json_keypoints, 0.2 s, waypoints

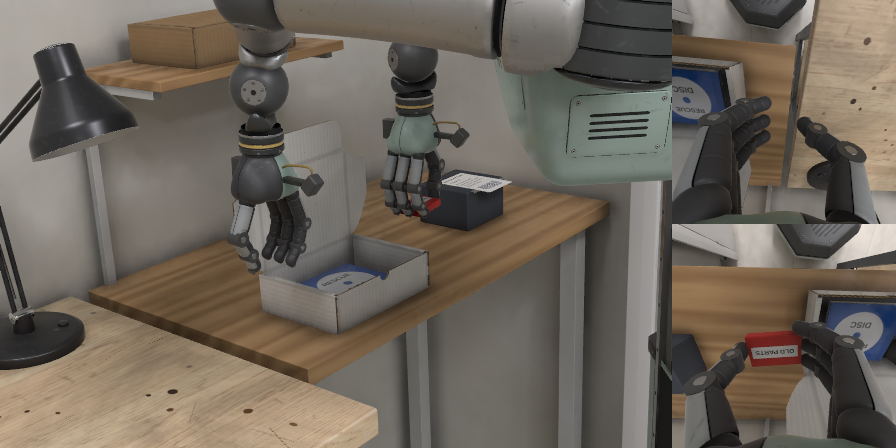R 211 -458 122, 0 -1 -100, 58 82 -1, 59, tips 0 -50 145, 23 18 147, 0 26 147, -23 26 147. L 433 -193 140, 4 -2 -100, 65 76 1, 30, tips 0 24 145, 23 -23 146, 0 -24 147, -23 -23 147. Base. Camera 300 1106 616, 3 -95 -32, -100 -1 -6
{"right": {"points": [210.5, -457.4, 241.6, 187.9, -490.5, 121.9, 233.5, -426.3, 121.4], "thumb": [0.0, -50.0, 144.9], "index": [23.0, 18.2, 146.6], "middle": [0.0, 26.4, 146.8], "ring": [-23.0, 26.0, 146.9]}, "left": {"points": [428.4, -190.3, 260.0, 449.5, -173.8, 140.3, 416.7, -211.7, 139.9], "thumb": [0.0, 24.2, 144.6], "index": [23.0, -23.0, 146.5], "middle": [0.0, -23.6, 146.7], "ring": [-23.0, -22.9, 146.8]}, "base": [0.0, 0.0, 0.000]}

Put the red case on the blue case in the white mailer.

{"right": {"points": [254.4, -419.2, 239.6, 233.4, -443.3, 119.6, 275.4, -394.7, 119.6], "thumb": [0.0, -34.5, 144.7], "index": [23.0, 17.9, 146.6], "middle": [0.0, 14.4, 143.8], "ring": [-23.0, 15.4, 144.5]}, "left": {"points": [428.6, -189.9, 259.9, 449.6, -173.5, 140.2, 416.8, -211.5, 139.8], "thumb": [0.0, 24.1, 144.6], "index": [23.0, -23.1, 146.4], "middle": [0.0, -23.6, 146.9], "ring": [-23.0, -22.8, 146.8]}, "base": [0.0, 0.1, 0.000]}
